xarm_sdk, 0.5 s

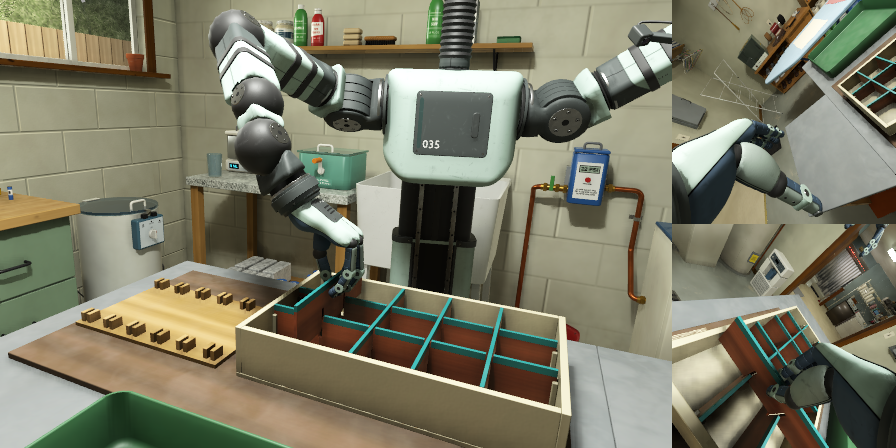R 522 -162 102, 0 1 -100, 11 99 1, 1, tips 13 31 105, 18 44 106, 4 44 105, -10 40 103. L 468 282 312, 0 0 -100, -100 0 0, 81, tips 13 10 103, 18 -89 104, 3 -89 105, -11 -90 102. Base. Camera 1095 -84 334, -96 -14 -25, -15 99 3
right.set_servo_cartesian([522.3, -162.5, 102.3, 179.3, -0.1, 173.7])
right.set_gripper_position(9)
right.move_thumb(13.0, 30.7, 104.8)
right.move_index(17.6, 44.1, 106.1)
right.move_middle(3.6, 44.2, 104.6)
right.move_ring(-10.5, 40.2, 102.7)
left.set_servo_cartesian([468.2, 282.0, 312.4, 179.9, 0.0, -90.3])
left.set_gripper_position(850)
left.move_thumb(12.6, 10.3, 103.3)
left.move_index(17.7, -89.0, 104.3)
left.move_middle(3.4, -89.5, 105.3)
left.move_ring(-10.5, -90.1, 102.1)
base.move(0.0, 0.0, 0.0)

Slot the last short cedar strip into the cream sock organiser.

right.set_servo_cartesian([522.3, -162.1, 72.9, 179.3, 0.0, 173.7])
right.set_gripper_position(2)
right.move_thumb(12.9, 37.9, 102.8)
right.move_index(17.8, 40.0, 104.1)
right.move_middle(3.0, 44.3, 104.6)
right.move_ring(-10.1, 38.4, 102.0)
left.set_servo_cartesian([468.3, 281.9, 312.3, 179.9, 0.0, -90.3])
base.move(0.0, -0.1, 0.0)
